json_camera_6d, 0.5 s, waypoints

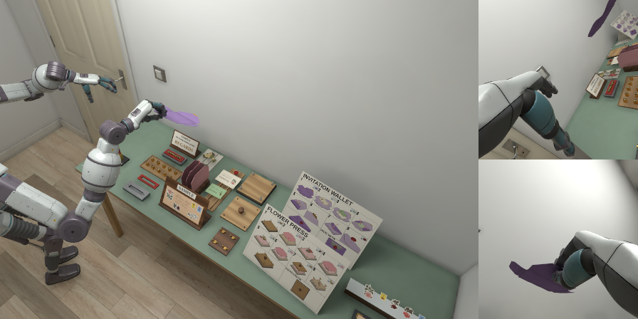R -364 -211 1507, 53 4 85, 47 -85 -25, 0, tips 22 47 153, 31 62 154, 6 65 153. L -760 -359 1813, 25 54 81, -91 42 1, 119, tips 21 14 152, 30 -130 154, 6 -130 154. Base. Camera 1466, 4 -68 -73
{"right": {"position": [-0.364, -0.211, 1.507], "rotation": [-0.707, -0.531, 0.468, 0.467, -0.847, -0.255], "gripper": 0.000, "thumb": [0.022, 0.047, 0.153], "index": [0.031, 0.062, 0.154], "middle": [0.006, 0.065, 0.153]}, "left": {"position": [-0.760, -0.359, 1.813], "rotation": [0.331, 0.735, -0.591, -0.910, 0.415, 0.007], "gripper": 0.119, "thumb": [0.021, 0.014, 0.152], "index": [0.030, -0.130, 0.154], "middle": [0.006, -0.130, 0.154]}, "base": [0.000, 0.000, 0.000]}

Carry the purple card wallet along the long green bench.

{"right": {"position": [-0.364, -0.211, 1.507], "rotation": [-0.706, -0.530, 0.469, 0.467, -0.847, -0.255], "gripper": 0.000, "thumb": [0.026, 0.059, 0.149], "index": [0.029, 0.052, 0.149], "middle": [0.006, 0.061, 0.151]}, "left": {"position": [-0.760, -0.360, 1.813], "rotation": [0.331, 0.735, -0.592, -0.910, 0.416, 0.007], "gripper": 0.119, "thumb": [0.021, 0.013, 0.152], "index": [0.030, -0.130, 0.154], "middle": [0.006, -0.130, 0.154]}, "base": [-0.003, 0.083, -0.014]}
